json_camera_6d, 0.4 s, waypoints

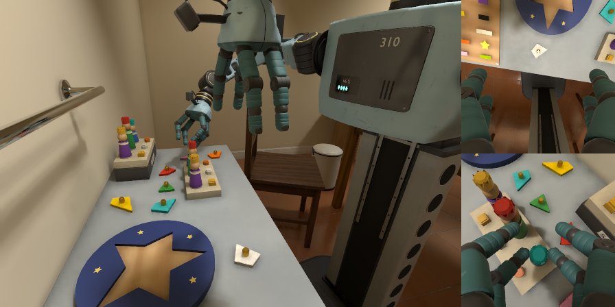R -134 -45 733, -28 92 -27, -92 -17 36, 39, tips 19 -27 131, 19 27 131, -19 20 133, -19 -18 133. L 21 -62 329, -2 92 39, -39 -37 84, 112, tips 19 66 131, 19 -66 131, -19 -66 131, -19 66 131. Base. Camera 368, 2 -92 -39
{"right": {"position": [-0.134, -0.045, 0.733], "rotation": [-0.289, -0.353, -0.890, -0.915, -0.171, 0.365], "gripper": 0.039, "thumb": [0.019, -0.027, 0.131], "index": [0.019, 0.027, 0.131], "middle": [-0.019, 0.020, 0.133], "ring": [-0.019, -0.018, 0.133]}, "left": {"position": [0.021, -0.062, 0.329], "rotation": [-0.920, 0.140, -0.365, -0.391, -0.366, 0.845], "gripper": 0.112, "thumb": [0.019, 0.066, 0.131], "index": [0.019, -0.066, 0.131], "middle": [-0.019, -0.066, 0.131], "ring": [-0.019, 0.066, 0.131]}, "base": [0.000, 0.000, 0.000]}

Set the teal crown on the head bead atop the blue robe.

{"right": {"position": [-0.134, -0.053, 0.729], "rotation": [-0.296, -0.352, -0.888, -0.910, -0.177, 0.374], "gripper": 0.041, "thumb": [0.019, -0.027, 0.131], "index": [0.019, 0.028, 0.131], "middle": [-0.019, 0.028, 0.132], "ring": [-0.019, -0.027, 0.132]}, "left": {"position": [0.021, -0.062, 0.329], "rotation": [-0.920, 0.139, -0.365, -0.391, -0.367, 0.844], "gripper": 0.112, "thumb": [0.019, 0.066, 0.131], "index": [0.019, -0.066, 0.131], "middle": [-0.019, -0.066, 0.131], "ring": [-0.019, 0.066, 0.131]}, "base": [0.000, 0.000, 0.000]}
